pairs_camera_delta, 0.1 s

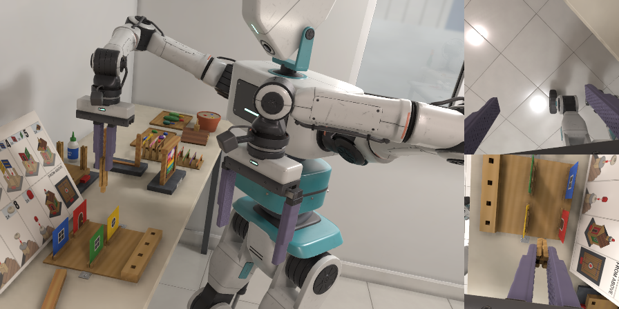R -325 25 1102, -14 92 37, -98 -18 8, 15. L 31 148 783, -14 92 37, -70 -36 62, 128. Base. Camera 675, 15 -92 -37

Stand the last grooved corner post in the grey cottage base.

R: position x=-35 y=-25 z=+46 rotation rx=+0.4 ry=+0.0 rz=+0.1 grip=-15 | L: position x=+0 y=+0 z=+0 rotation rx=-0.1 ry=+0.0 rz=+0.0
